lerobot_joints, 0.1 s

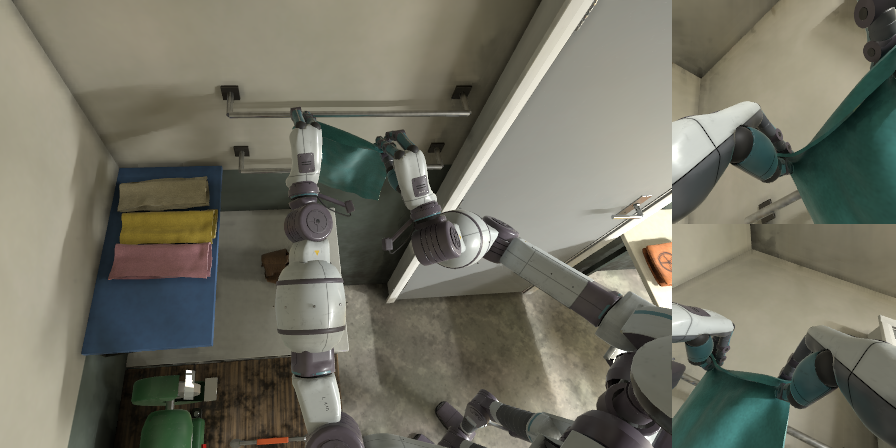R joints 85 6 -47 104 -42 -85 46, 798 22 1539, 91 -34 -25, 23 -10 97, 0, tips 20 44 154, 27 61 154, 6 59 154. L joints 105 41 -69 80 -30 -6 113, 967 117 1536, 81 -52 -26, -22 14 -97, 0, tips 22 -45 154, 33 -62 155, 6 -59 154. Torso joints 524. Base. Camera 474 547 2227, 31 -38 -87, -68 -73 8
{"right_j1.pos": 85.4, "right_j2.pos": 5.9, "right_j3.pos": -46.7, "right_j4.pos": 104.3, "right_j5.pos": -41.6, "right_j6.pos": -85.0, "right_j7.pos": 45.8, "right_grip.pos": 0, "right_thumb_x.pos": 20.4, "right_thumb_y.pos": 44.1, "right_thumb_z.pos": 153.7, "right_index_x.pos": 27.2, "right_index_y.pos": 61.3, "right_index_z.pos": 154.3, "right_middle_x.pos": 6.2, "right_middle_y.pos": 58.9, "right_middle_z.pos": 154.0, "left_j1.pos": 104.7, "left_j2.pos": 40.6, "left_j3.pos": -68.9, "left_j4.pos": 80.0, "left_j5.pos": -29.8, "left_j6.pos": -6.0, "left_j7.pos": 112.9, "left_grip.pos": 0, "left_thumb_x.pos": 21.6, "left_thumb_y.pos": -44.9, "left_thumb_z.pos": 154.3, "left_index_x.pos": 33.0, "left_index_y.pos": -62.2, "left_index_z.pos": 154.9, "left_middle_x.pos": 6.1, "left_middle_y.pos": -58.8, "left_middle_z.pos": 153.7, "t1.pos": 524.5, "forward.pos": 0.0, "left.pos": 0.0, "turn_left.pos": 0.0}

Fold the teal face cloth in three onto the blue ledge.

{"right_j1.pos": 85.4, "right_j2.pos": 5.9, "right_j3.pos": -46.7, "right_j4.pos": 104.2, "right_j5.pos": -41.6, "right_j6.pos": -85.0, "right_j7.pos": 45.8, "right_grip.pos": 0, "right_thumb_x.pos": 24.3, "right_thumb_y.pos": 73.5, "right_thumb_z.pos": 142.7, "right_index_x.pos": 28.8, "right_index_y.pos": 42.5, "right_index_z.pos": 146.5, "right_middle_x.pos": 6.8, "right_middle_y.pos": 51.2, "right_middle_z.pos": 150.0, "left_j1.pos": 104.7, "left_j2.pos": 40.5, "left_j3.pos": -68.9, "left_j4.pos": 80.0, "left_j5.pos": -29.9, "left_j6.pos": -5.9, "left_j7.pos": 112.9, "left_grip.pos": 0, "left_thumb_x.pos": 24.3, "left_thumb_y.pos": -76.6, "left_thumb_z.pos": 141.4, "left_index_x.pos": 28.1, "left_index_y.pos": -42.8, "left_index_z.pos": 145.6, "left_middle_x.pos": 6.8, "left_middle_y.pos": -51.9, "left_middle_z.pos": 149.7, "t1.pos": 524.5, "forward.pos": 0.2, "left.pos": -0.1, "turn_left.pos": 0.0}
